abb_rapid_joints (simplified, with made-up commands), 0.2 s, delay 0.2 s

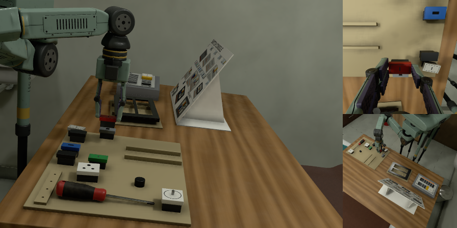R joints 90 105 -67 130 -64 96 -62, 533 -117 100, 1 0 -100, -96 -29 0, 44. Torso joints 583. Base. Camera 939 -1144 454, -21 93 -29, 95 26 14
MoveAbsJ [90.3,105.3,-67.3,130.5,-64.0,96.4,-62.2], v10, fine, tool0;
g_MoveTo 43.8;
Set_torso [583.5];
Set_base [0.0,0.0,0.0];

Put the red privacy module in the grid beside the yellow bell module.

MoveAbsJ [78.0,112.2,-61.3,131.8,-54.7,94.7,-46.0], v400, fine, tool0;
g_MoveTo 33.0;
Set_base [-0.1,0.1,0.0];
